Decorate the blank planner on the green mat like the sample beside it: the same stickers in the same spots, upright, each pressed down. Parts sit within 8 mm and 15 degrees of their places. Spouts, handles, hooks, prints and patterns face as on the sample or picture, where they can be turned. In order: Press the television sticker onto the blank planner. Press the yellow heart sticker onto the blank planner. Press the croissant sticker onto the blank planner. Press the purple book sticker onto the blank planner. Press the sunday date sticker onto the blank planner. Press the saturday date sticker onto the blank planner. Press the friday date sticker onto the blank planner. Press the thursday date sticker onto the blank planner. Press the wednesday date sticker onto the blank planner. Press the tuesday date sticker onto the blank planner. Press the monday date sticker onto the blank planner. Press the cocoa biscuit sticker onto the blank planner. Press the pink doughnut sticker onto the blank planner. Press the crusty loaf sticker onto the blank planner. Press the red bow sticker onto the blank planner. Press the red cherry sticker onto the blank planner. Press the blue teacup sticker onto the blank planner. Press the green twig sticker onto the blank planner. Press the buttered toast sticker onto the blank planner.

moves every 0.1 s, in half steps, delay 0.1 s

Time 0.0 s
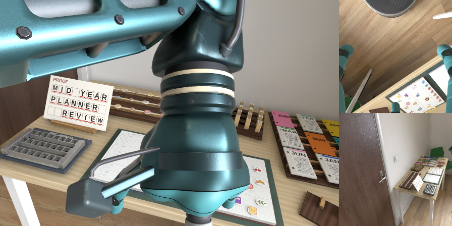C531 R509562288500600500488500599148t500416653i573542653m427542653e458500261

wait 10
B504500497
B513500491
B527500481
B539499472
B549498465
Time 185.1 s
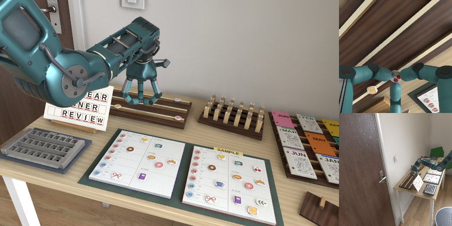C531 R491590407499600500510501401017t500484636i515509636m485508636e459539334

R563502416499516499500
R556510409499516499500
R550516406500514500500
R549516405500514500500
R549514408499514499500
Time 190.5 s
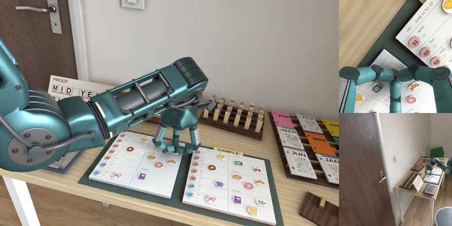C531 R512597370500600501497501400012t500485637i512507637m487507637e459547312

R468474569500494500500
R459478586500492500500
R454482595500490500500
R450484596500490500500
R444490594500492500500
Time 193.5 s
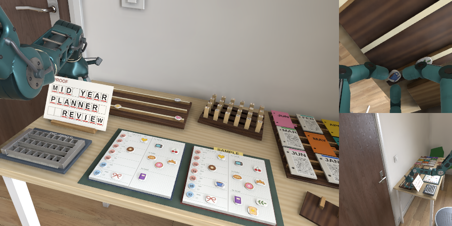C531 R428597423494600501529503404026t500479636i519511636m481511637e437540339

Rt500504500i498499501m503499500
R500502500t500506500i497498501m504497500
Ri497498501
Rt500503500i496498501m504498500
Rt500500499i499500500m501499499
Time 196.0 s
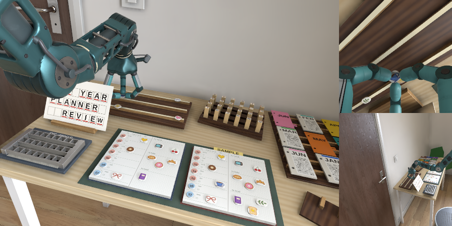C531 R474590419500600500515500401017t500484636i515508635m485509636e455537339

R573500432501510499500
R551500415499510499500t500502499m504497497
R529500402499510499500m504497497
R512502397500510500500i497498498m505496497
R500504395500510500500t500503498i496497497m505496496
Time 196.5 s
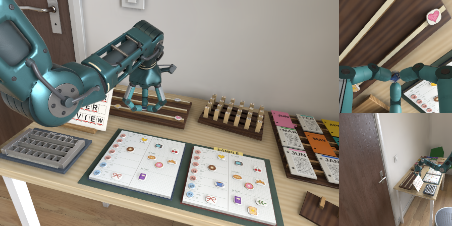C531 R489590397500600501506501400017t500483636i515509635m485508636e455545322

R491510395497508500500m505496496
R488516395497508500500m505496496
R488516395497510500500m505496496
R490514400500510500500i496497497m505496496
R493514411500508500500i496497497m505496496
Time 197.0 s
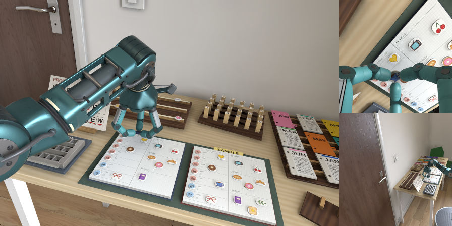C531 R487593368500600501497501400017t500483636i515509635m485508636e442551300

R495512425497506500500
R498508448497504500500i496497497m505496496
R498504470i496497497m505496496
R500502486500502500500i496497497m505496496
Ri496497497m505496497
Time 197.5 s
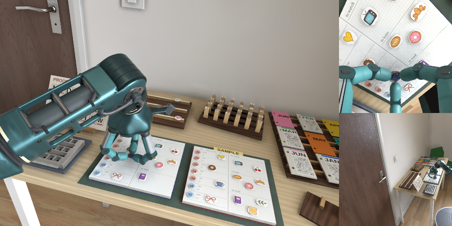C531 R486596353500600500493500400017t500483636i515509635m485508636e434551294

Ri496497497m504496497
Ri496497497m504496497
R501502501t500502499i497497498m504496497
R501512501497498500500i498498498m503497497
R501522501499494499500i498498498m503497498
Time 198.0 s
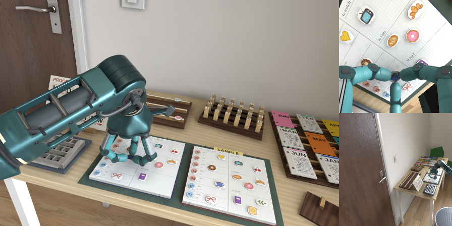C531 R486597353500600500493500400017t500483636i515509635m485508636e435551294

R500522500500494500500i498498498m503497498
R500518500i498498498m503497498
R500510500i498498498m503497497
R500504500t500501499i498498499m502498498
Rt500501500i499499500m501499500
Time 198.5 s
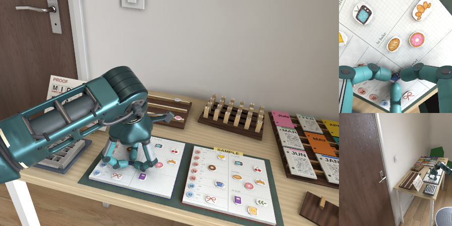C531 R486601353500600500495500400017t500483636i515509635m485508636e434551294

Rt500499500i501500500m499500500
Rt500498500i501501500m499501500
Rt500497500i502501500m498501500
Rt500497500i503502500m497502500
Ri501501500
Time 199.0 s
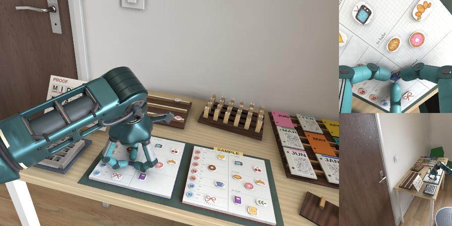C531 R486601353500600500495500400020t500481636i516509635m484509636e434551294

Rt500498501
hold
hold
R499494501t500505501i496498501m504498501
R499488501i492496501m508495501
R501490501t500505500i497498501m504498501
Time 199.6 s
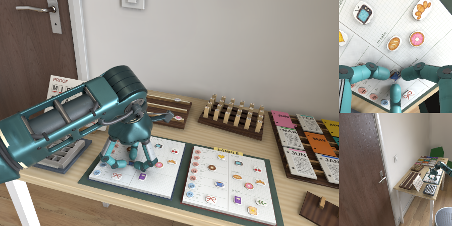C531 R486599353500600500495500400017t500483637i514508636m485509637e435551294

R501494501t500504500i496498500m505497500
Rt500504500i497498500
Rt500504497i493496496m507496495
Rt500501500i498499500m501499500
Rt500503498i496498497m505497497
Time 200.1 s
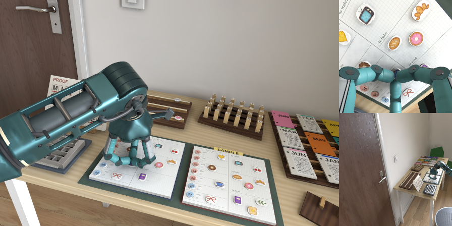C531 R486599353500600500495500400003t500489635i508504635m492505635e435551294

R500504500t500506496i493496494m508495494
R500508500t500500501i502501501m499501501
R500510500
R500508500
R500504500
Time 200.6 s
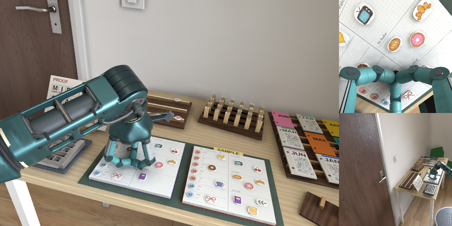C531 R486600353500600500495500400003t500490636i509505636m492505636e435551294

R500504500
Rm498501501
Rt500498501i501501501
Ri501501502m498501502
R500500500t500498502
R499496499m498501502
R499490499
R500484503t500497500i503502500m497502500
R503476523500498500500t500492499i507504499m493504499
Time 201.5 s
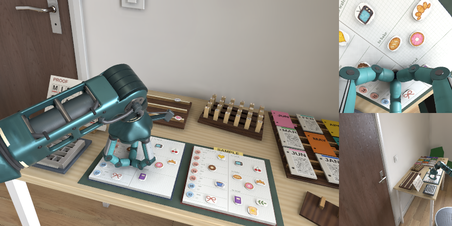C531 R486598354500600500495500400008t500488637i510506637m489506637e435551294

R504472547500494500500t500492499i507504499m493504499
R507474572500492500500
R512478590500492500500
R510480600500492500500
R510484603500492500500
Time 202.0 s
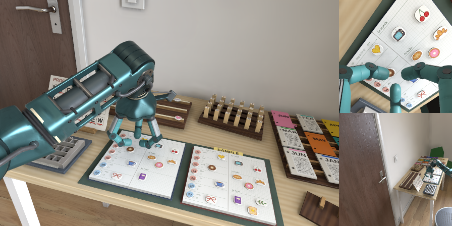C531 R488592371500600500501500400023t500480636i517510636m483510636e447550307

R508490603501490501500
R506496602503490500500
R500498602503490500500
R492500602501490499500
R475500599501490499500
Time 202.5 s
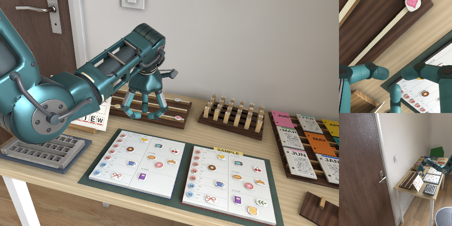C531 R489591399500600500510500401024t500480636i517510636m482510636e457542329

R458500591503490500500
R435498574503492500500
R417498553500492500500
R405500533500490500500
R400500519503490500500
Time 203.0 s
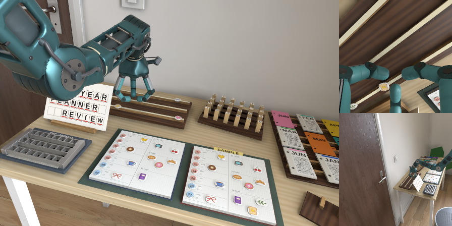C531 R473590420500600499519499402024t500480636i517510636m482510636e453537341

R397502510503490500500
R398502503500490500500
R409506500499492501500
R425508499501494501500
R449508497501496501500
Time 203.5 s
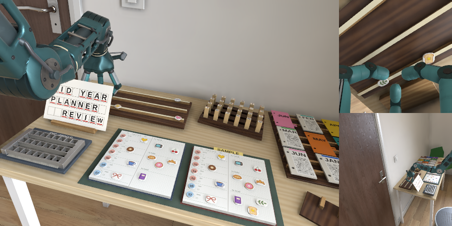C531 R445592422500600500528500404024t500480636i517510636m482510636e443539339

R470504499
hold
R497500500500498500500
hold
hold
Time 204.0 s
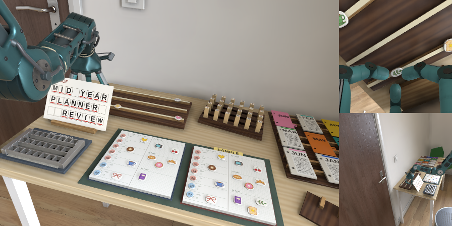C531 R441592422500600500529500404024t500480636i517510636m482510636e441540339

R503516494501500507500
R503532489501500513500
R501526490501500510500
R501512499
hold
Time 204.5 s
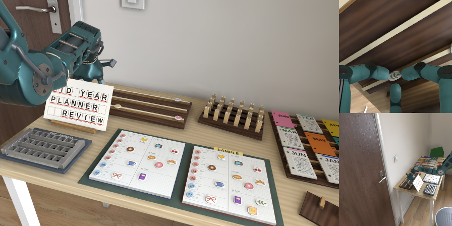C531 R441597420494600501529503404024t500480636i517510636m482510636e442541337

hold
Rt500504500i499499501m502499500
Rt500506500i497498501m504498500
hold
Rt500503500i497498501m504498500
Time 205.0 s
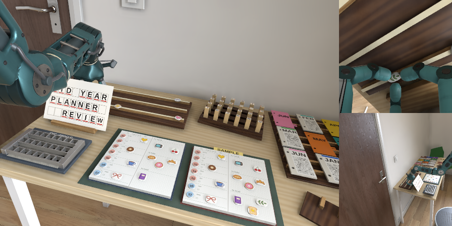C531 R441597420494600502529503404016t500484637i514508636m485509636e442541337

Rt500501499i499499500m502499499
Rt500503498i497498498m505497497
Rt500504497i495497496m506496495
Ri495497497
R499502499
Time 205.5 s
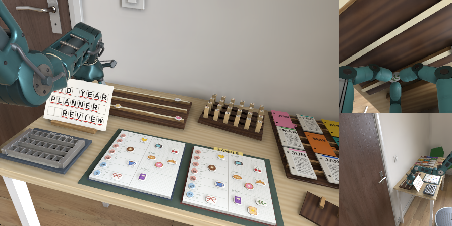C531 R441597420494600502529503404015t500485636i514508635m485508637e442541337

hold
hold
R497494500499500493500
R501486501497500489500
R523476506497502492500
R547472507
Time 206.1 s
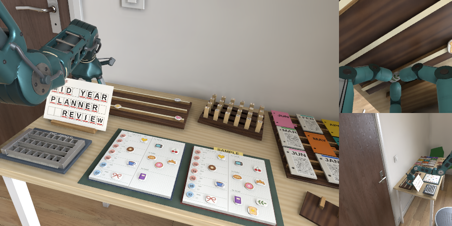C531 R443594420500600500529500404015t500485636i514508636m485508637e442540338

R574476508
R593484505
R603492501
R605496494
R603498481
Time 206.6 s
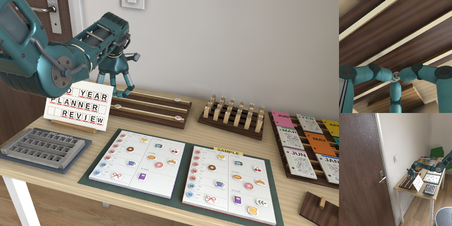C531 R470590420500600500529500404015t500485636i514508636m485508637e452537341

R599500468501500499500
R590500451
R577500433
R560500416
R548500406
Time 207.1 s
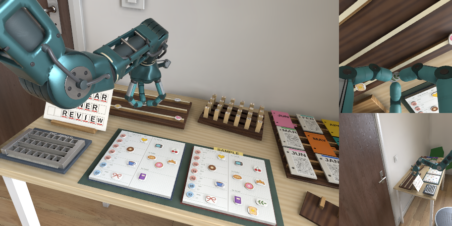C531 R490590405500600501529501404015t500485636i514508636m485508637e460540332

R536500401
R528500398
R524502397
R521504397
R521510397
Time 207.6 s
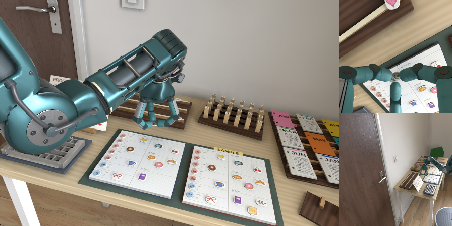C531 R498591377500600501529501404015t500485636i514508636m485508637e457547315

R522516398497502500500
R522516398
R524516399
R524514411
R521512428
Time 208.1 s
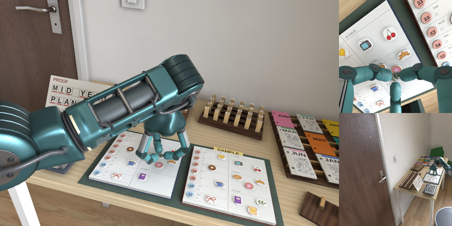C531 R504595350500600501528501404015t500485636i514508636m485508637e451549303

R515508450
R510504470
R504502487
hold
R500500500
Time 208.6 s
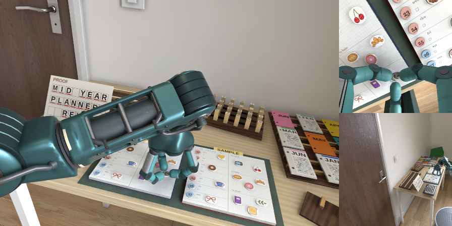C531 R507596342500600500528500404015t500485636i514508636m485508637e451550302

hold
hold
R501512501500506500500
R501522501500512500500
R499522501500512500500
R500516503
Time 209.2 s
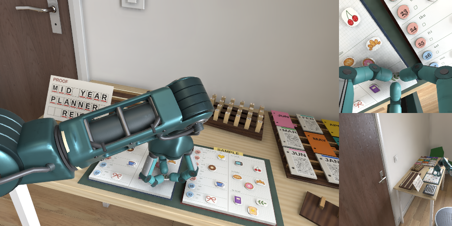C531 R507599342500600500522500402015t500485636i514508636m485508637e450550301

R501510501
Rt500502498i496498497m505497496
Rt500501500i499499499m502499499
R500502500500502500500t500499500i501500500m499500500
Rt500498500i501501500m499501500
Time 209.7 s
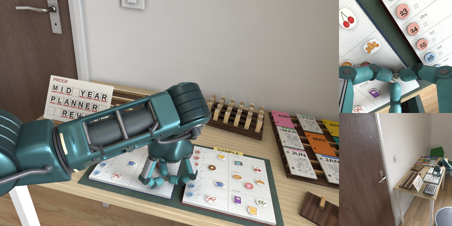C531 R507601343500600500521500402016t500485636i514508636m485508636e449550301

Rt500497500i502501500m498501500
Rt500497500i503502500m497502500
Rt500497501i502501500m497502501
hold
Rt500498501m498501501
Rm498501501
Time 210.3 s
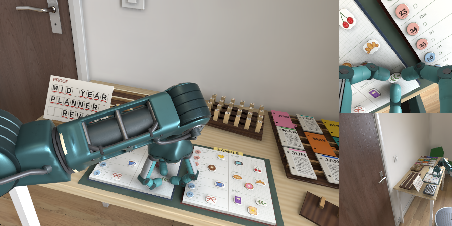C531 R507601343500600500520500402023t500481636i517510636m482510636e449550301

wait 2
R500494500t500504501i497498501m504498501
R500488500t500505500m504498500
R499490499t500505500i496498501m505497500
R497494500t500505500i496497500m505497500
R497498500t500504500i496497500m505497500
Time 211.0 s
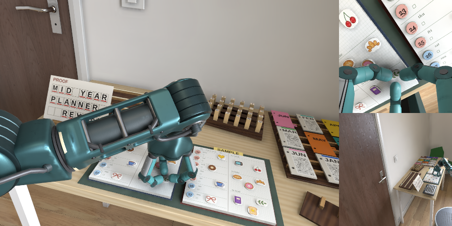C531 R507599342500600500520500402012t500486637i513507637m487508637e449550301

Rt500502498i496497497m504497497
R500504500t500507495i489494492m511494492
R500508500t500501500i499500500m501500500
R500510500t500499502
R500508500
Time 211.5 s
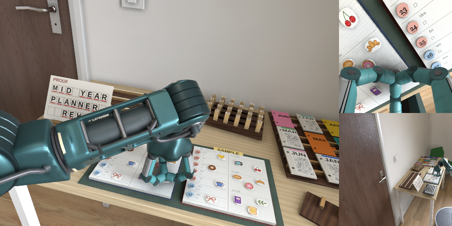C531 R506600342500600500520500402003t500490636i508505636m491505636e449550301

hold
R500504500
Ri501501501m499501501
Rt500498501
hold
R500500500t500498502i502501502m498501502
R499496499
R500490500
R499484504t500497500i503502500m497501500
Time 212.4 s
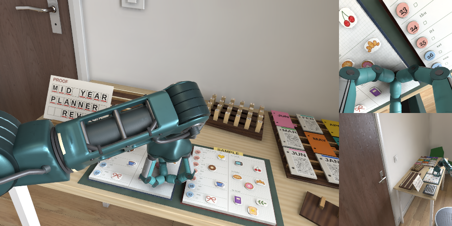C531 R506600342500600500520500402007t500488637i510506637m490506637e449550301

R496476521t500492499i507504499m493504499
R490472544500502500500t500491499i508505499m492505499
R485474569500504500500
R481478588500504500500
R479480598501504501500
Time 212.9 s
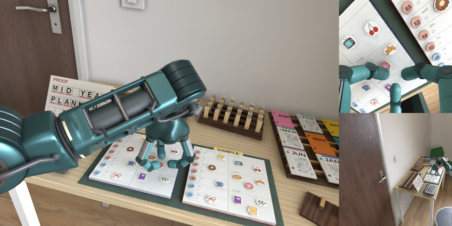C531 R504593354500600500519499402025t500479636i518510636m482510636e452549305

R481482602501506501500
R481490602501506499500
R482498600501506499500
R482500600501506501500
R479498601501506501500
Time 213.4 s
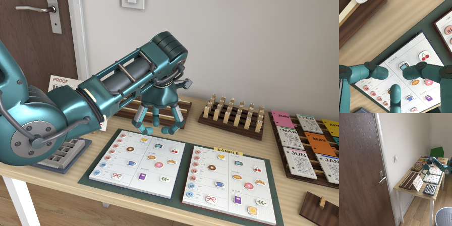C531 R499591382500600499513499401027t500478636i519511636m481511636e458545319

R475498599501504499500
R468500598501504499500
R455500591503506500500
R441500579503506500500
R424500560501506499500
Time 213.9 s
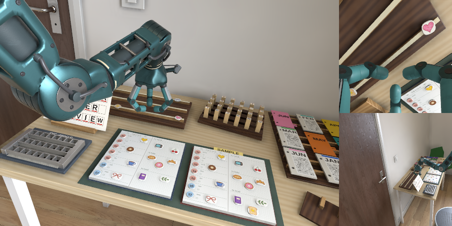C531 R489591408500600500508500400027t500478636i519511636m481511636e458539335

R413502540
R414506519501504501500
R426508503501504501500
R450506496
R470504496500502500500
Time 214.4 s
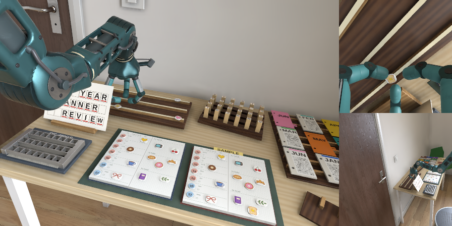C531 R467592415500600500504500400027t500478636i519511636m481511636e449541335

hold
hold
R500500500
hold
R500502500501500501500
R500516500503500506500
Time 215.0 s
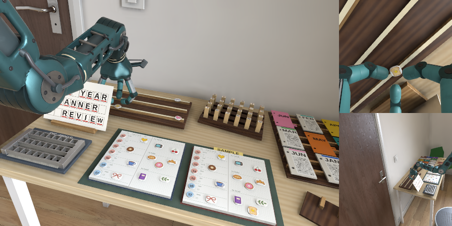C531 R465592415500600500504500400027t500478636i519511636m481511636e449541334

R499530499506500511500
R500524500
R500512500
R500504500
hold
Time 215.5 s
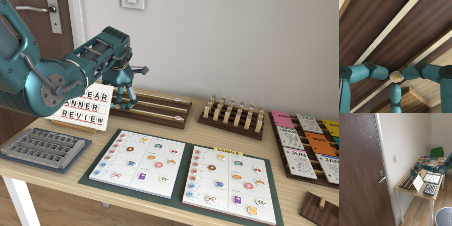C531 R465597415495600503503503400026t500478636i518511636m481511636e449542333

Rt500503500i498499501m502499500
Rt500505500i497498501m504498500
Rt500505500m504498500
Rt500504500i496498501m504497500
Rt500500499i499499500m501499499
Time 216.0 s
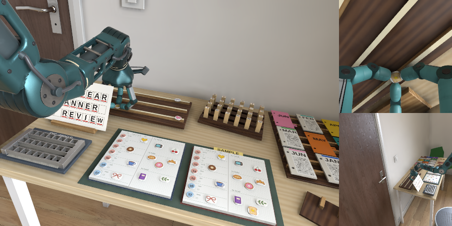C531 R465597415495600503503503400018t500484637i515509636m484509637e449542333

Rt500501498i497498498m504498497
Rt500503497i496497496m506497495
Rm505497496
Rt500502498i497498498m504498497
Rt500502499i498499499m503498498
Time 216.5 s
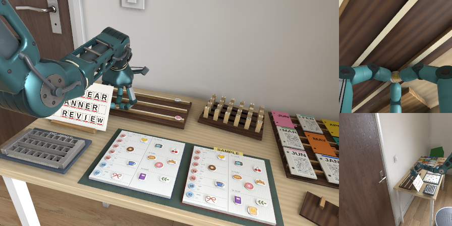C531 R465597415495600503503503400017t500483636i515509635m485509636e449542333

hold
R500500500
R499492501497500494500
R501484501494500489500
R521476504497498492500
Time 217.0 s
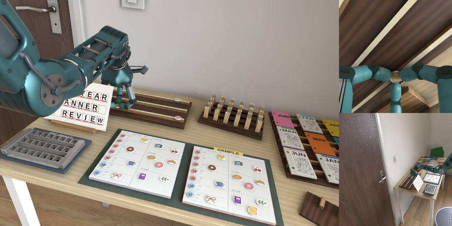C531 R465596415499600501504501400017t500483636i515509635m485509636e449542334

R547474501499496499500
R575476495500492500500
R590484483500490500500
R589492461500490500500
R577498436500490500500
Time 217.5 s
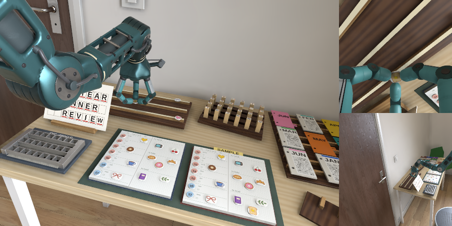C531 R487590409500600500512500401017t500483636i515509635m485509636e457540334

R558500416500488500500
R538500405500488500500
R524500397499490499500
R515500394497490500500i497497498m504497497
R511502395497490500500t500503498i496497498m504497497
